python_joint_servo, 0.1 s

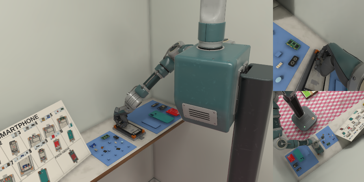R joints 75 40 -120 86 28 -45 99, 588 -192 877, -1 0 -100, 98 -18 0, 0, tips 17 35 106, 19 55 109, 7 45 64, -10 42 57, -22 41 52. Torso joints 860. Base. Camera -190 711 1630, 54 -74 -41, -82 -57 -5
arm.servo_j([1.316, 0.693, -2.101, 1.505, 0.494, -0.785, 1.734])
arm.gripper.move(0.000)
arm.move_thumb(0.017, 0.035, 0.106)
arm.move_index(0.019, 0.055, 0.109)
arm.move_middle(0.007, 0.045, 0.064)
arm.move_ring(-0.010, 0.042, 0.057)
arm.move_little(-0.022, 0.041, 0.052)
torso.move(0.860)
base.move(0.000, 0.000, 0.000)

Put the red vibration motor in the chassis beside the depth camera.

arm.servo_j([1.310, 0.689, -2.099, 1.496, 0.491, -0.781, 1.736])
arm.gripper.move(0.001)
arm.move_thumb(0.018, 0.040, 0.104)
arm.move_index(0.020, 0.052, 0.106)
arm.move_middle(0.007, 0.045, 0.065)
arm.move_ring(-0.010, 0.041, 0.058)
arm.move_little(-0.021, 0.040, 0.053)
